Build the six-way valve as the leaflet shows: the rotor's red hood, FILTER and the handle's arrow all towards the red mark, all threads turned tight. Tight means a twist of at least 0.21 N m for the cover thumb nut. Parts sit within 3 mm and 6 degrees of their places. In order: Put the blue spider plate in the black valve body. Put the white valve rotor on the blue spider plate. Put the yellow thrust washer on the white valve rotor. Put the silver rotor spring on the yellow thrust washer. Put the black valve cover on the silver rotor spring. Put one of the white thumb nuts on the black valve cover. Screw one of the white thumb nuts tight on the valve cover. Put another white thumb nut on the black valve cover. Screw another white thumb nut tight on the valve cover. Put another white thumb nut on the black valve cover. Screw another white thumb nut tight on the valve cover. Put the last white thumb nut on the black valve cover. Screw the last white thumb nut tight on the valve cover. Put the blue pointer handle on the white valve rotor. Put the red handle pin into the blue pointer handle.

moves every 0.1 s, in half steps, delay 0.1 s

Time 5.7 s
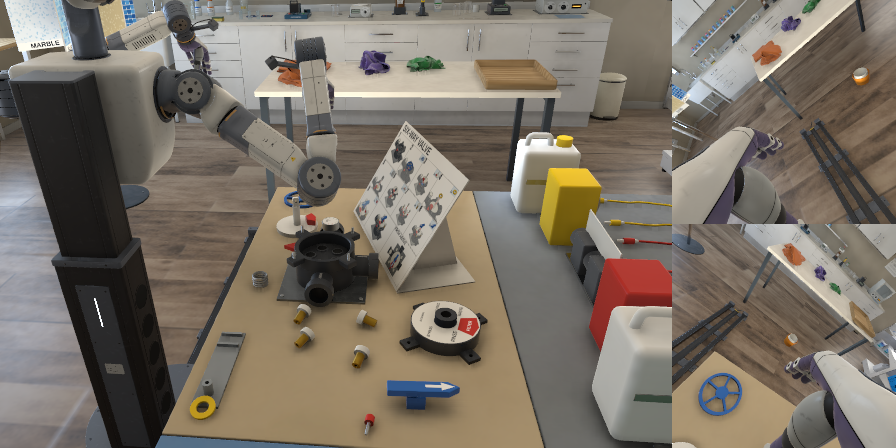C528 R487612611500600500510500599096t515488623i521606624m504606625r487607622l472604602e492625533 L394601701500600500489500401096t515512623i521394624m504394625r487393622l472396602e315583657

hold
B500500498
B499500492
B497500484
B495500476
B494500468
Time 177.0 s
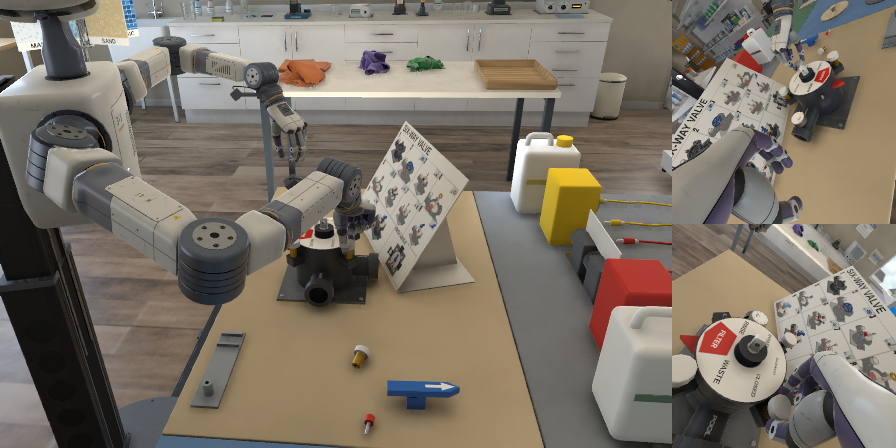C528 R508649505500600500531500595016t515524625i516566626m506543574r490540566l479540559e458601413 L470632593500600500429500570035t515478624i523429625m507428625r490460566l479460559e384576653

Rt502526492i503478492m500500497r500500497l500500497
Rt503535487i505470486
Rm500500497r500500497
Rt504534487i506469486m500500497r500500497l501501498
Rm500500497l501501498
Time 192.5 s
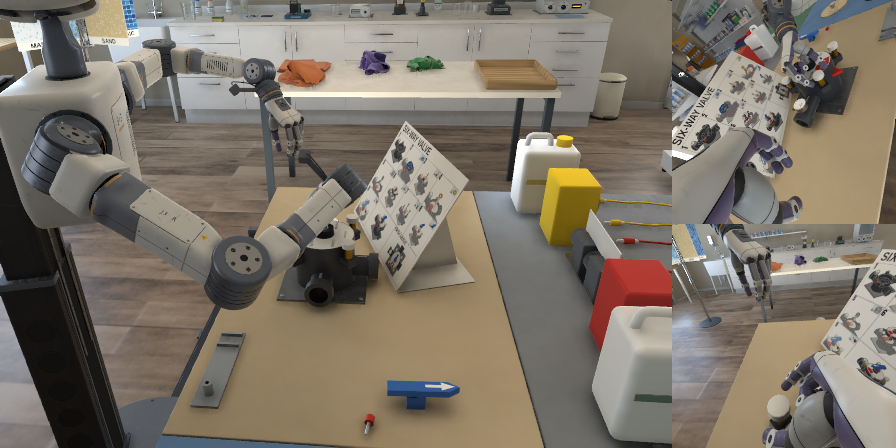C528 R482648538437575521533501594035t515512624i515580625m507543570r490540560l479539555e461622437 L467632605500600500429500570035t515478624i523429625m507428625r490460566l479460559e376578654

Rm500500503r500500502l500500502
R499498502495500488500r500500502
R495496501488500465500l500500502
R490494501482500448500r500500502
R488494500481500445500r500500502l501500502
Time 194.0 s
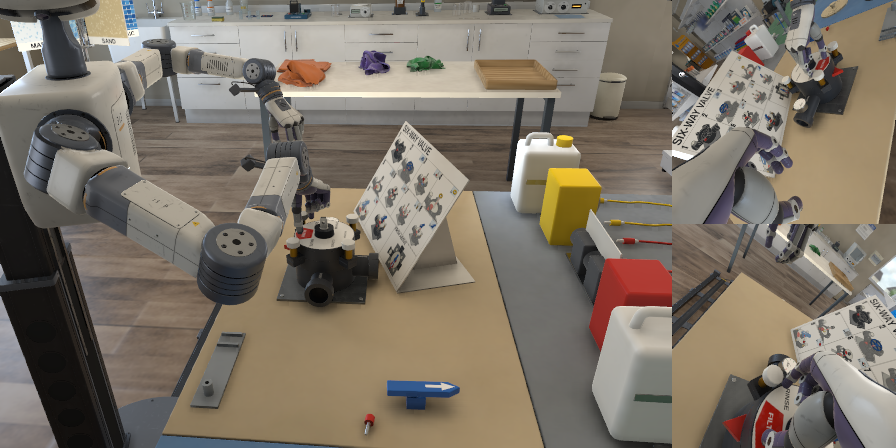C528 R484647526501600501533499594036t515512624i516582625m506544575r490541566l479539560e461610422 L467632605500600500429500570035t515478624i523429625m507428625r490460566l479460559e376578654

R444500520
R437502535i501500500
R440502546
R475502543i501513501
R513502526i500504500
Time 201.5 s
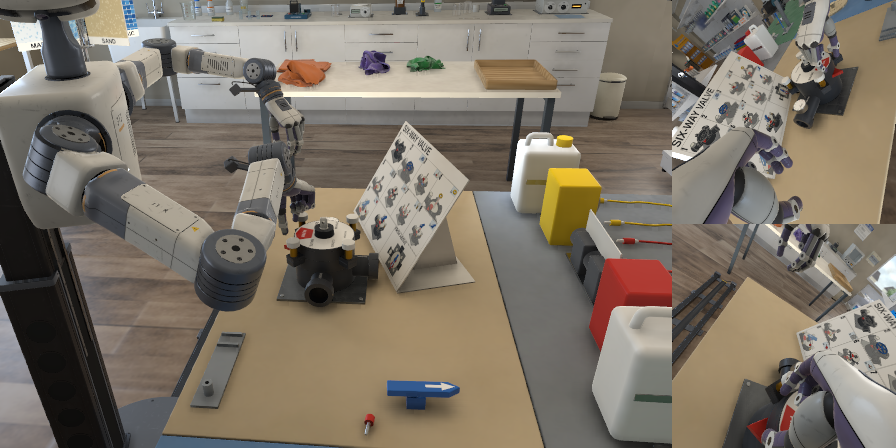C528 R472648530501600501534499594034t515513625i515579625m506544574r490541566l479539560e462613426 L467632604500600500429500570035t515478624i523429625m507428625r490460566l479460559e376578654

R514502524i500504500
R542502499i499500500
R557500478
R557498466
R545500459i499492500
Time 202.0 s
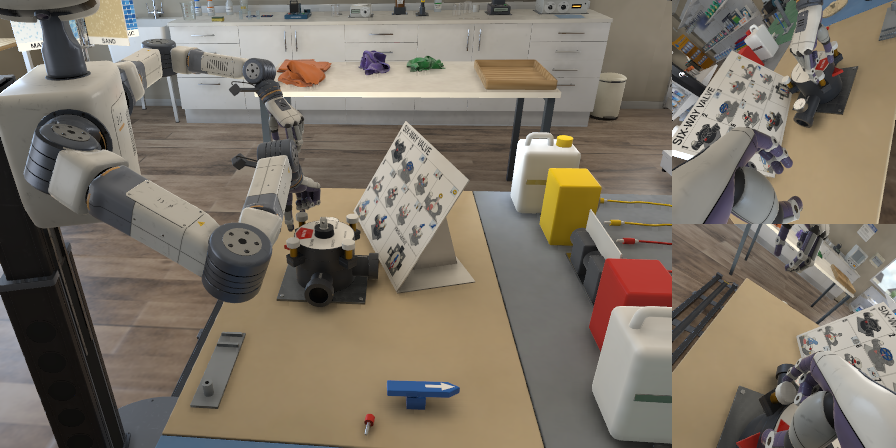C528 R481648531501600500533499594039t515512624i515589625m506544575r490541566l479539560e463611427 L467632605500600500429500570035t515478624i523429625m507428625r490460566l479460559e376578655

R517502464i500490500
R486500480i500497500
R461500500
R445500519i500501500
R438502533
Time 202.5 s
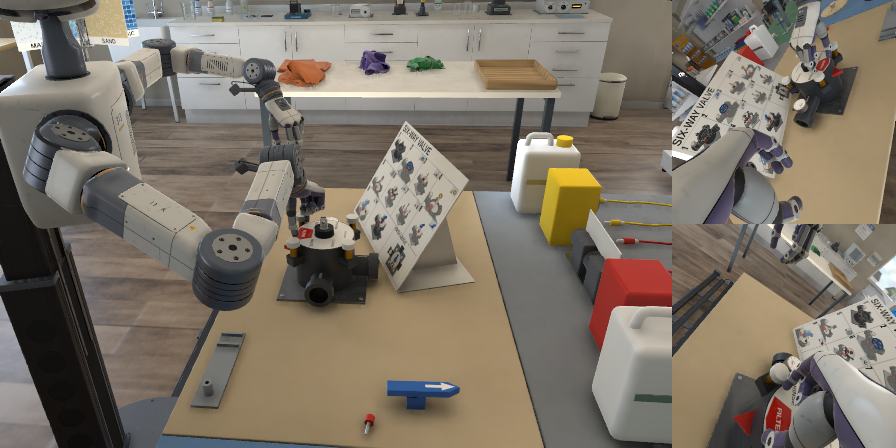C528 R479648526501600500535499594032t515512624i514575625m506544574r490541566l479539560e460611422 L467632605500600500429500570035t515478624i523429625m507428625r490460566l479460559e376578654

R442502547i502507501
R476502544i501513501
R514502524i500505500
R542502499i499500500
R555500477
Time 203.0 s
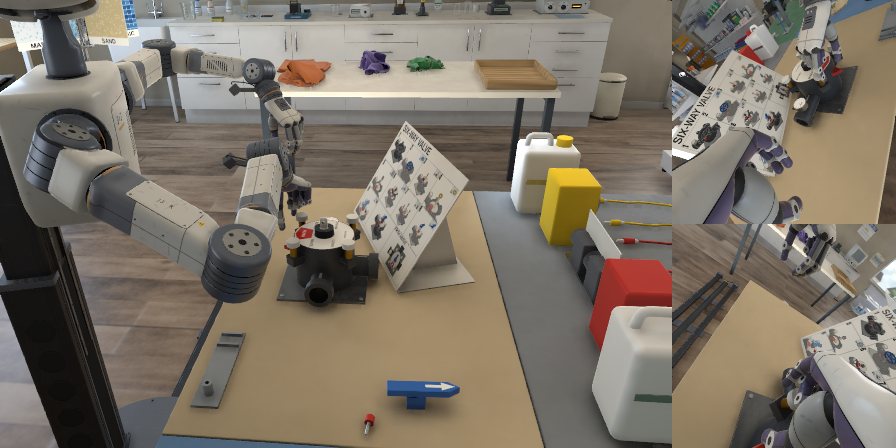C528 R476649534501600500533500594036t515513624i515583626m506544575r490541566l479539560e463613429 L467632606500600500429500570035t515478624i523429625m507428625r490460566l479460559e376578655

R557498466
R547500460i499493500e493482468
R520502463i500489500
R487500478i500496500
R459500499i500500499
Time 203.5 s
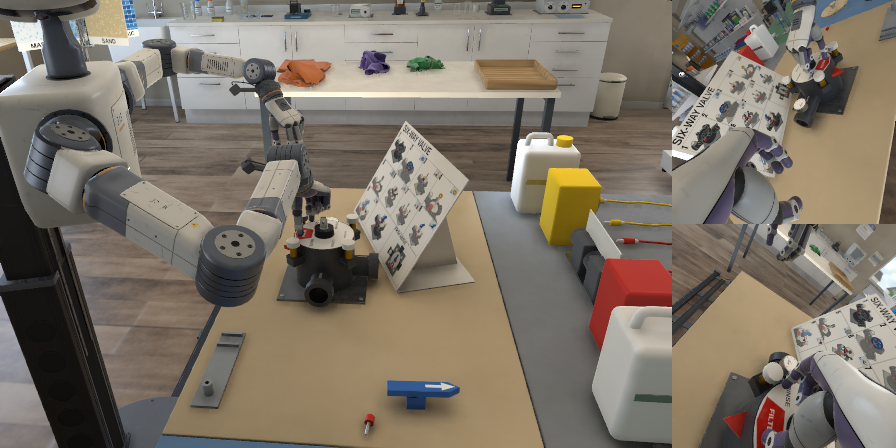C528 R483648526500600501533499594035t515512624i515580626m506544575r490541566l479539560e461610422 L467632605500600500429500570035t515478624i523429625m507428625r490460566l479460559e376578654

R444500520i500502500
R438502533
R445502546
R477504542i501513501
R513502526i500504500
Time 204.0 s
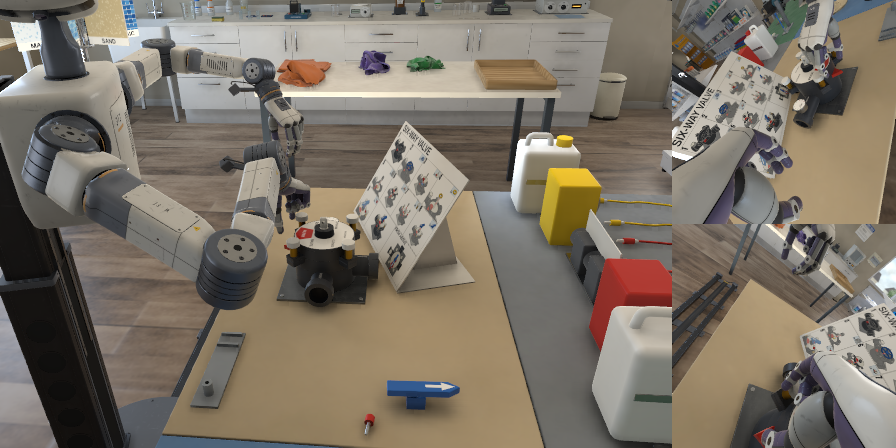C528 R472648533501600500533499594035t515513625i515581626m506544575r490541566l479539560e462613428 L467632605500600500429500570035t515478624i523429625m507428625r490460566l479460559e376578654

R542500499i500501500
R556498480i500498500
R557498466
R547500460
R518502462i499489500
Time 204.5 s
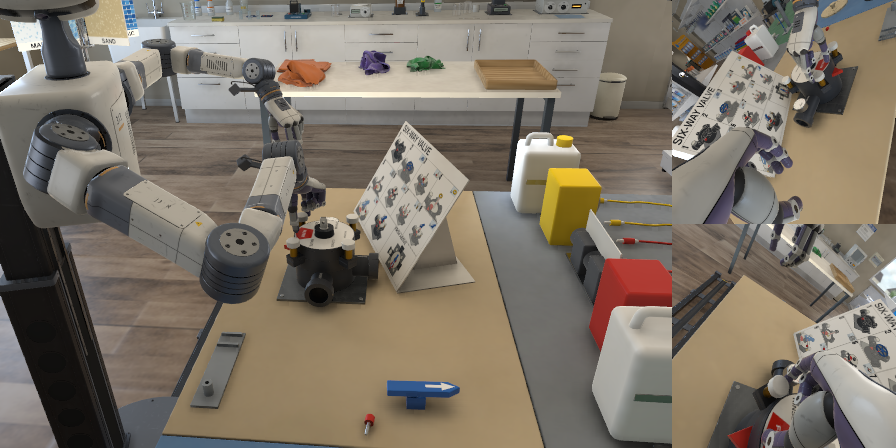C528 R483648529501600500533500594037t515512624i516584626m506544575r490541566l479539560e462611425 L467632605500600500429500570035t515478624i523429625m507428625r490460566l479460559e376578655

R487502478i499496500
R459500499i499500500
R444500520
R439500536
R442502547i502508501e514508536
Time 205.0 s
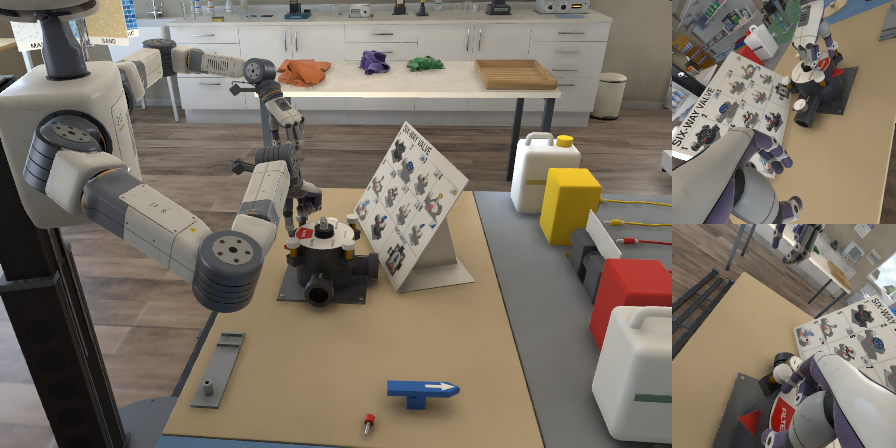C528 R475648528501600501534499594030t515512624i515570625m506544574r490541566l479539560e461613424 L467632604500600500429500570035t515478624i523429625m507428625r490460566l479460559e376578654

R476504544i501514501
R514502524i500505500
R543500498i499500500
R545500487
R524498491
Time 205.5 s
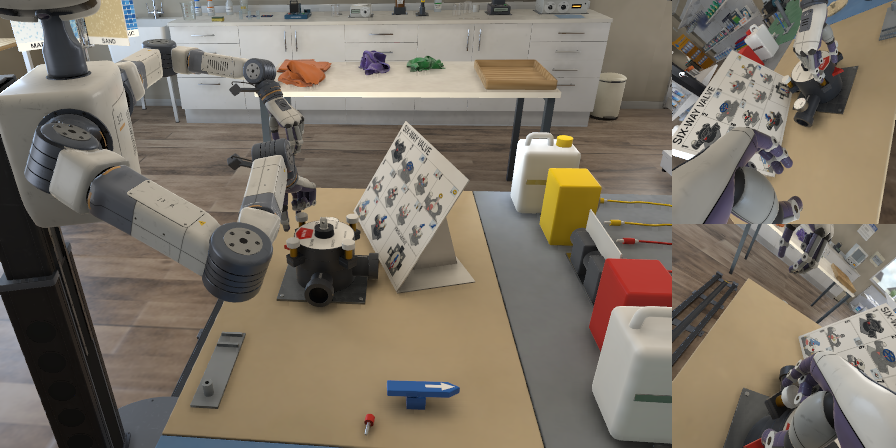C528 R478649533500600501533499595038t515512624i516587626m506544575r490541566l479539560e463612428 L467632605500600500429500570035t515478624i523429625m507428625r490460566l479460559e376578655

R510500494i499493500
Ri499491499
Ri499490499
Ri499490499
Ri499488499
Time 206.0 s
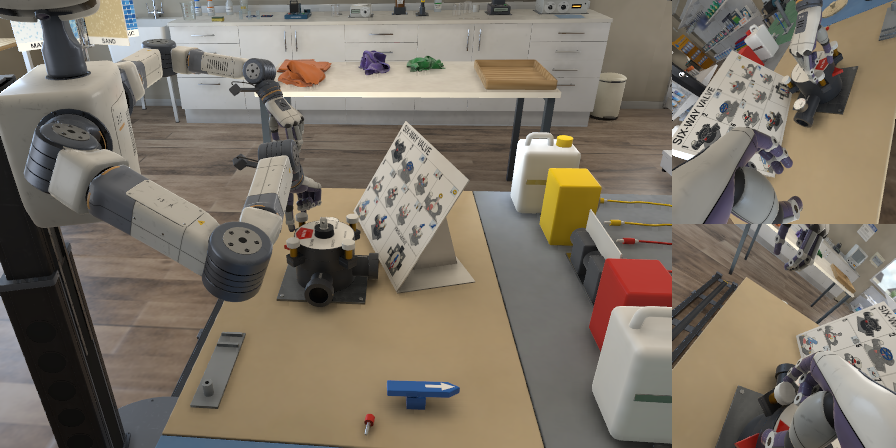C528 R479649533500600501533499594038t515512624i515587625m506544575r490541566l479539560e463612428 L467632605500600500429500570035t515478624i523429625m507428625r490460566l479460559e376578655

Ri500487499
Ri500486499
R504500498500486500500i500486500
R505500508500450500500i500485500
R507500516500426500500i500485499
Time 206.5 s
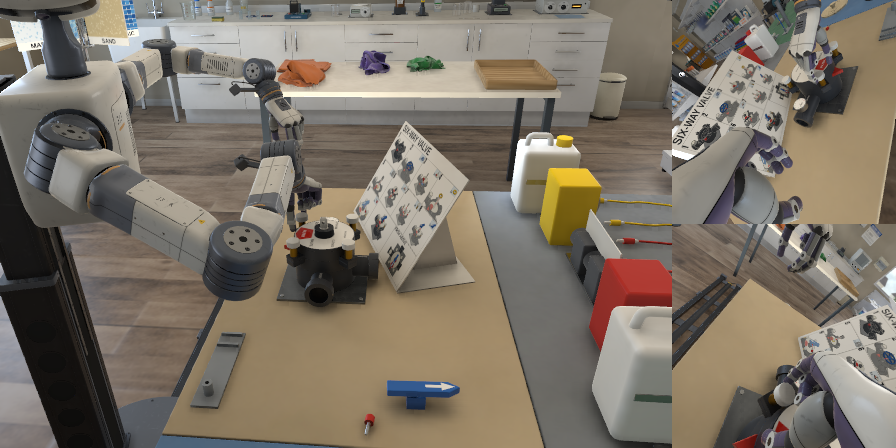C528 R479649534500600500519500598036t515512624i514583625m506544575r490541566l479539560e464611429 L467632605500600500429500570035t515478624i523429625m507428625r490460566l479460559e376578654

R506500517500424500500i501487499
R504502516500438500500t500508500i501498500
R502500513500454500500t500504500i501496500
R501500510500468500500t501516498i502486498m501500497r500500498l500500498
R501500505500480500500t502526494i503473493r500500497l500500497
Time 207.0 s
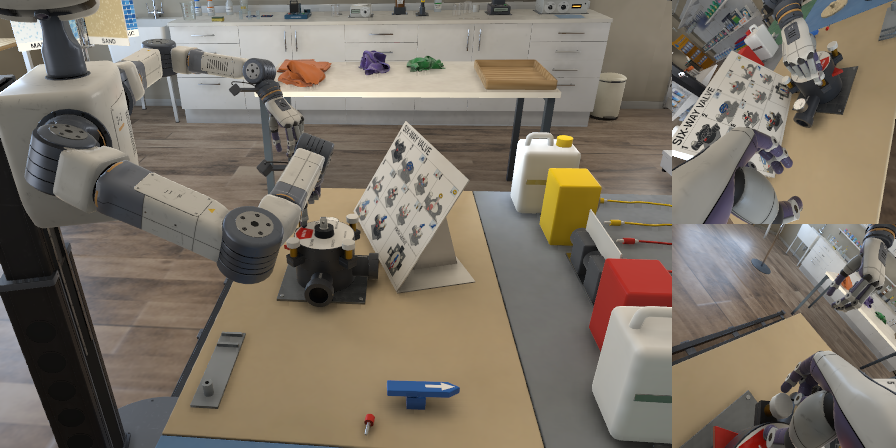C528 R480649538500600500469500595023t515519624i516571625m506544574r490541565l479539559e467609438 L467632605500600500429500570035t515478624i523429625m507428625r490460566l479460559e376578654

R501500503500490500500t499504500i499498501m500500501r500500501l500500501
Rt499498501i499502501l500500502
R500500500500498500500t500511498i501491498m499500500r500500501l500501500
Rt502524493i504477492m500500497r500500497l501500497
Rt503531489i505471488l501500497
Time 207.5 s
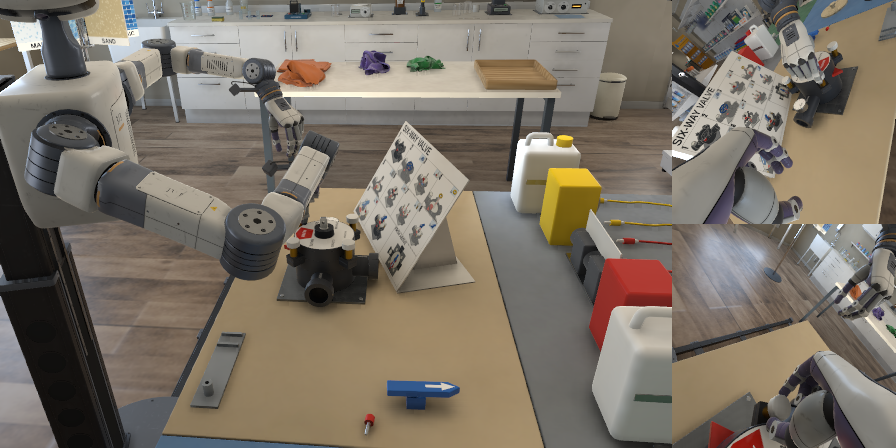C528 R481649538500600500464500593013t516526624i516565625m506544572r490541565l479540558e468609440 L467632605500600500429500570035t515478624i523429625m507428625r490460566l479460559e376578654

Rm500500497r500500497l501500497
Rt503531488i505472488m500500497r500500497
Ri505472488m500500497l500500498
Rm500500497r500500497l500500498
R502500501500502500500
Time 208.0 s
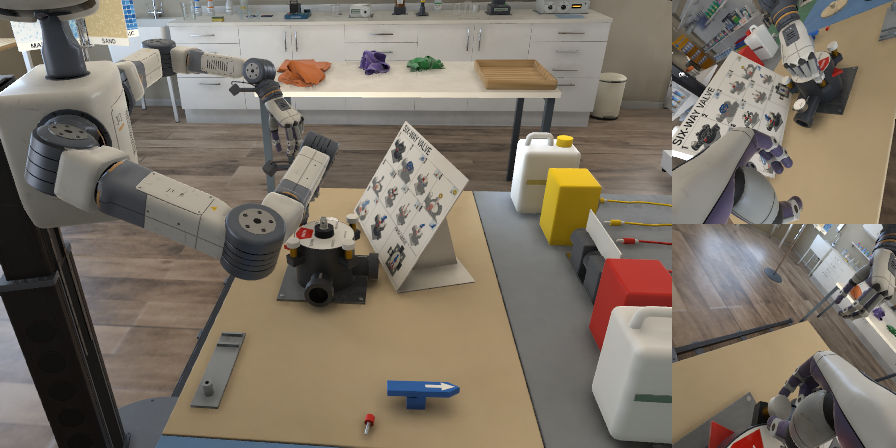C528 R481649538500600500464500593012t515527624i517564625m506544568r490540560l479539554e468609440 L467632605500600500429500570035t515478624i523429625m507428625r490460566l479460559e376578654

R500502500500514500500t503530489m500500497r500501497l500501498
R500502500500530500500
R499500502500538500500m500500497r500501498l500501498
R500500500500542500500
R500502500502542501500t507530489m500501498r500501499l500501499
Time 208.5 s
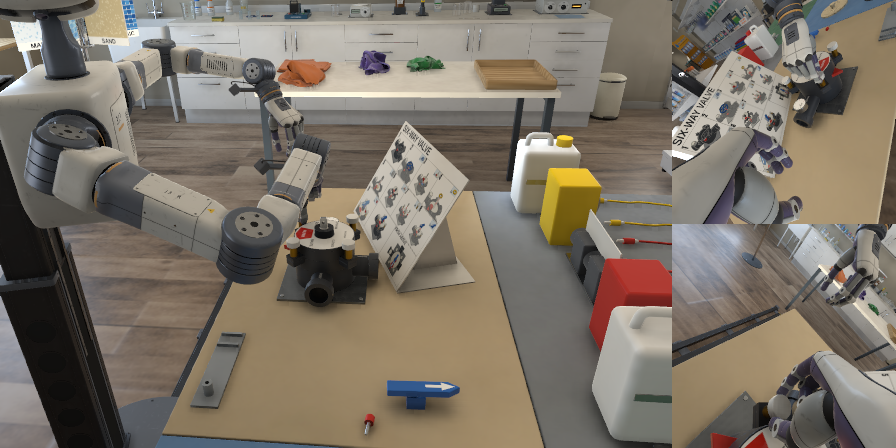C528 R481649538500600500489500599012t512527624i519564625m506544564r490541557l478541552e467610436 L467632605500600500429500570035t515478624i523429625m507428625r490460566l479460559e376578654

R499502502500542500500
R499500502500542500500
R499500502500542500500t509530488r500501499
R499502502500540500500
R499502502500540500500
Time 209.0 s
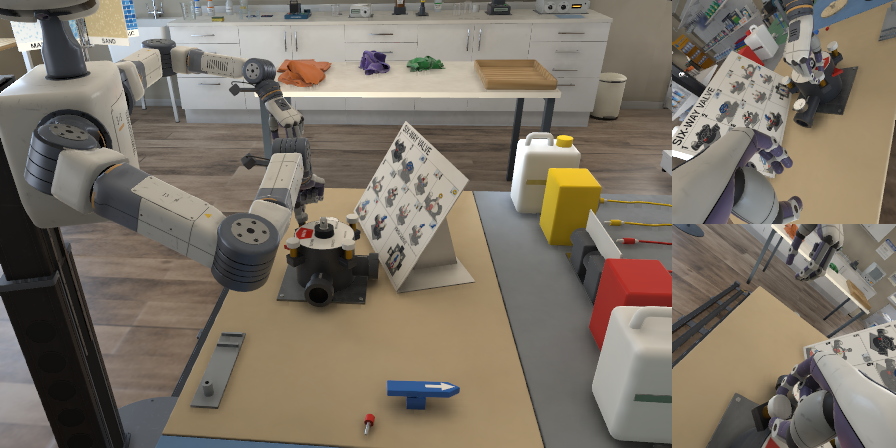C528 R481649538500600500525500597012t514527624i519564625m506545563r490542556l478541551e465611434 L467632605500600500429500570035t515478624i523429625m507428625r490460566l479460559e376578654

R499502502500542500500e500506504
R499500502500542500500
R499500502500542500500t509530488
R499502502500542500500
R498502503499542502500
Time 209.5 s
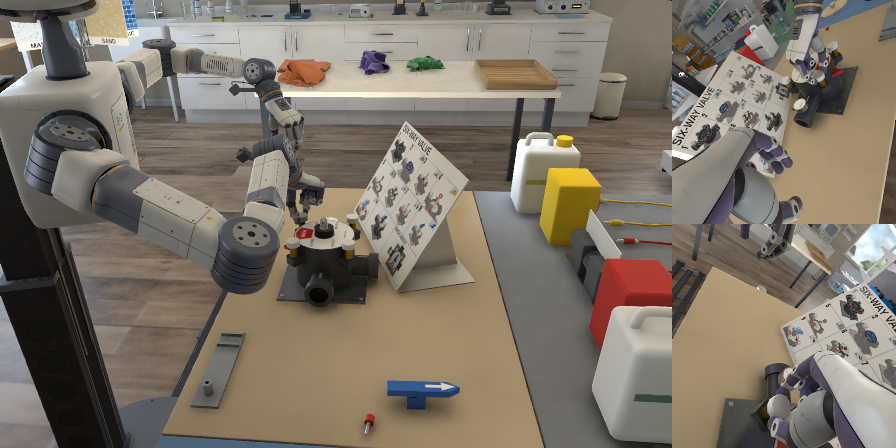C528 R481649538501600501559499581013t516527624i519564625m506545563r490543556l478542551e465613436 L467632605500600500429500570035t515478624i523429625m507428625r490460566l479460559e376578654

R496502502499542502500
R496502502500542500500
R498502503498540499500
R498502503497540501500
R497502505499542502500
